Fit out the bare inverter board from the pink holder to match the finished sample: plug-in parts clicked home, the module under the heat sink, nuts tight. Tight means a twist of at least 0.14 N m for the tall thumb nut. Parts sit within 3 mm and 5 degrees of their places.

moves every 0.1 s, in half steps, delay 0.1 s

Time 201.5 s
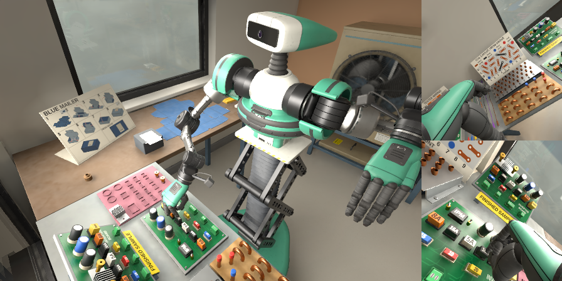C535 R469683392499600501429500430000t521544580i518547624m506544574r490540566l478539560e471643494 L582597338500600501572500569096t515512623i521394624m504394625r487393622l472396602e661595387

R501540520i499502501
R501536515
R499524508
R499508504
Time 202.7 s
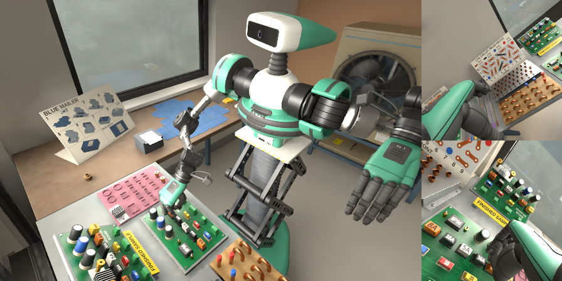C535 R465679386499600501429500430000t521544580i517548625m506544574r490540566l478539560e471641485 L582596338500600501572500569096t515512623i521394624m504394625r487393622l472396602e661595387

R481506459
R495516485
R500530506
R501538515i500499500
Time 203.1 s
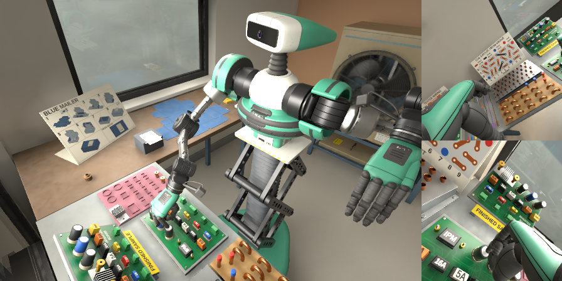C535 R462680379499600501429500430000t521544580i517548625m506544574r490540566l478539560e471640481 L582597338500600501572500569096t515512623i521394624m504394625r487393622l472396602e661595387

R503542516
R501538513i500502501
R500522506
R501506503
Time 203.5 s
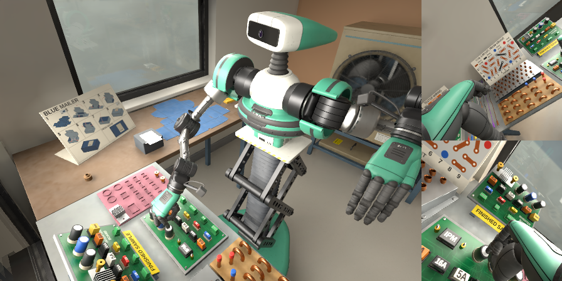C535 R462680379498600498429497430000t521544580i517547624m506544574r490540566l478539560e472641482 L583596339500600501572500569096t515512623i521394624m504394625r487393622l472396602e661595387

R500494500
R497484503i499501500
R483482517i499500500e484490515
R470492536e478490537
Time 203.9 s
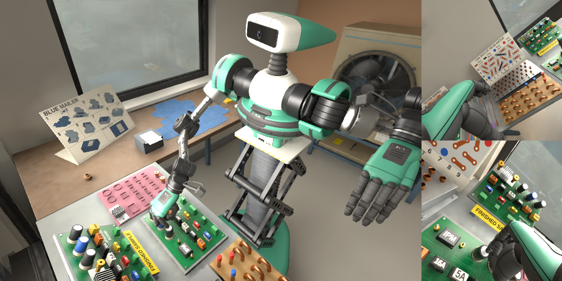C535 R462679379499600500429500430000t521544580i517548625m506544574r490540566l478539560e471641481 L582597338500600501572500569096t515512623i521394624m504394625r487393622l472396602e661595387

R456502548i500499500
R457504546
R472510530
R489518513
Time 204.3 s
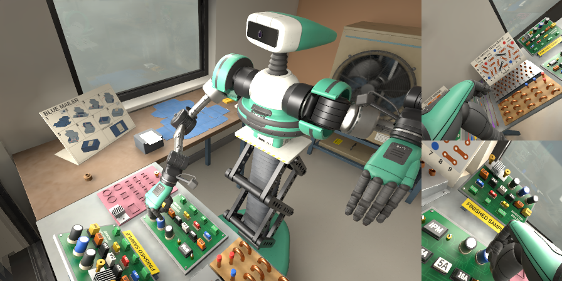C535 R454679387499600501428500430000t521544580i517548625m506544574r490540566l478539560e468639489 L582596338500600501572500569096t515512623i521394624m504394625r487393622l472396602e661595387

R501530509
R502538511
R503540514i500502501
R502536511i500502501
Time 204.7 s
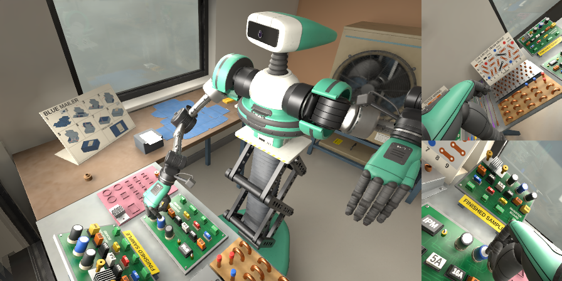C535 R453680388498600499429498430000t521544580i517546624m506544574r490540566l478539560e468640492 L582596338500600501572500569096t515512623i521394624m504394625r487393622l472396602e661595387

R502522505
R501506498i499502501
R501494496
R497482501
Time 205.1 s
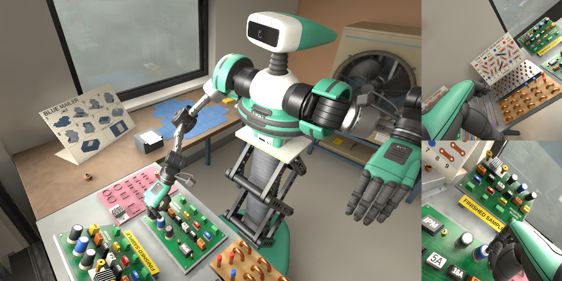C535 R453680389499600499429499430000t521544580i517548624m506544574r490540566l478539560e468640492 L582597338500600501572500569096t515512623i521394624m504394625r487393622l472396602e661595387

R483482517
R468492535i500501500
R457502546
R458504544e483486545
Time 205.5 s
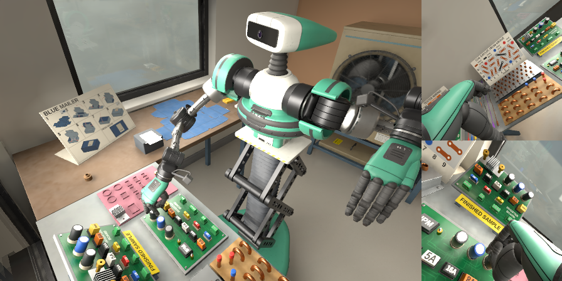C535 R449678393499600501428500430000t521544580i517546624m506544574r490540566l478539560e466638497 L582596338500600501572500569096t515512623i521394624m504394625r487393622l472396602e661595387

R472510530i500502501
R489518513i500502501
R502530507
R505538510
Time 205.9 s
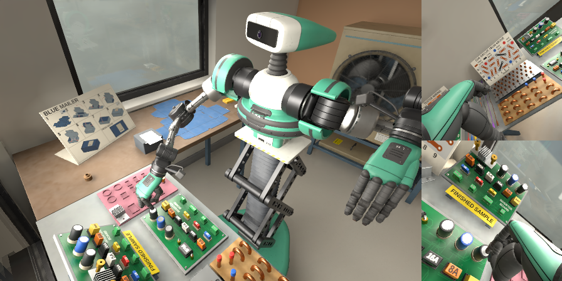C535 R444680398499600501429500430000t521544580i518547624m506544574r490540566l478539560e464637501 L582596338500600501572500569096t515512623i521394624m504394625r487393622l472396602e661595387

R506540513
R504536512i499504501
R502522505
R501506498
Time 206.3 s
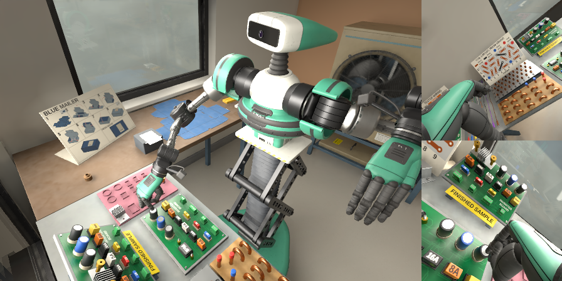C535 R444680398498600498429497430000t521544580i518547624m506544574r490540566l478539560e465638502 L583596339500600501572500569096t515512623i521394624m504394625r487393622l472396602e661595387

R499494497i499501500
R496482499
R478472500
R457472505500498500500i500497499
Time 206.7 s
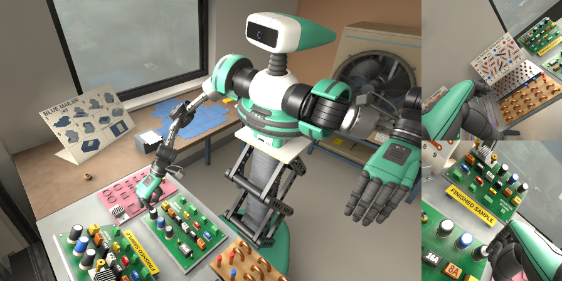C535 R444679398499600501429500430000t521544580i517548624m506544574r490540566l478539560e464637501 L582597338500600501572500569096t515512623i521394624m504394625r487393622l472396602e661595387

R433482509
R415492511500496500500
R404500511500496500500i500499500
R404504511500496500500
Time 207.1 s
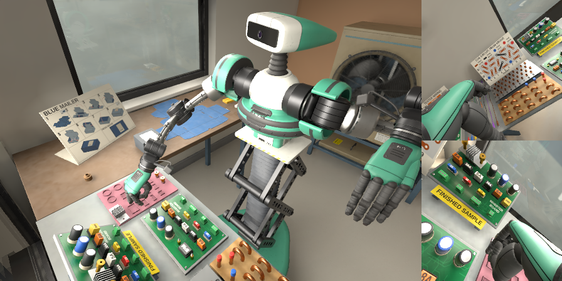C535 R432675400499600501430500429000t521544580i518546624m506544574r490540566l478539560e462634501 L582596338500600501572500569096t515512623i521394624m504394625r487393622l472396602e661595387

R408508512500496500500i500502501
R417516511e489482489
R438530507499498502500
R460538504497498501500
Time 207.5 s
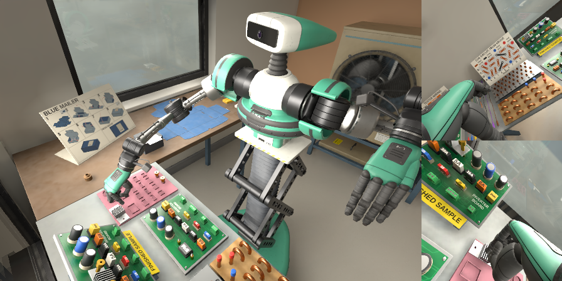C535 R414678402500600502432501427000t521544580i518547624m506544574r490540566l478539560e459630499 L582596338500600501572500569096t515512623i521394624m504394625r487393622l472396602e661595387

R484530503
hold
hold
R502500501
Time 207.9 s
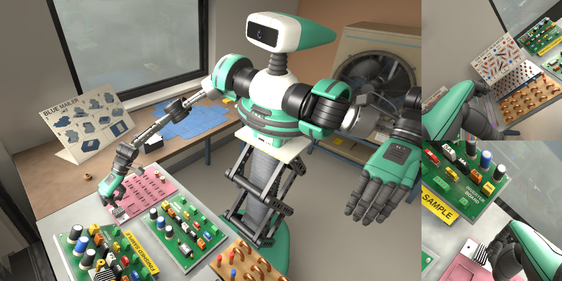C535 R408683403500600501433500426000t521544580i518548625m506544574r490540566l478539560e459630498 L582597338500600501572500569096t515512623i521394624m504394625r487393622l472396602e661595387

hold
Rt500500502i499503501m500500501
Rt499498517i499517504m500501511
Rt497481538i501537504m499511533
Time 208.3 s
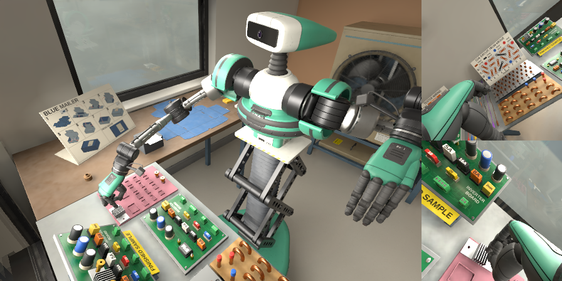C535 R408683403500600501432500426000t521544582i517550625m506544575r490540566l478539560e459630498 L582596338500600501572500569096t515512623i521394624m504394625r487393622l472396602e661595387

Rt495458540i503542501m499541546l501500500
Rt496449523i506535497m501555535
Ri506524495m502547515
Rt499481498m501526502
